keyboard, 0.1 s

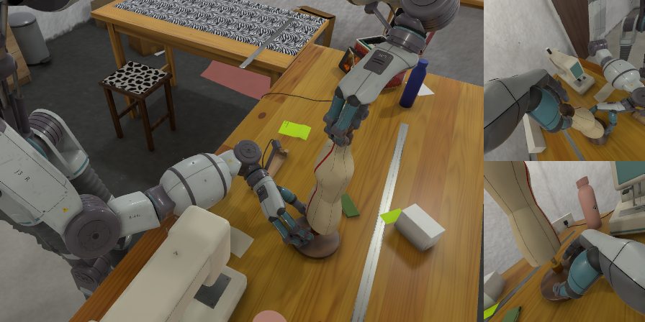R 193 787 559, 81 52 -28, -22 -18 -96, 65, tips 23 15 153, 30 100 154, 6 101 154. L 219 441 545, 0 100 2, 71 -2 70, 35, tips 21 -30 153, 34 -86 155, 9 -86 154. Base. Camera 1602, 2 70 71, 100 -3 0

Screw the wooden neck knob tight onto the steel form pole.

R> z3 L> q11 x1
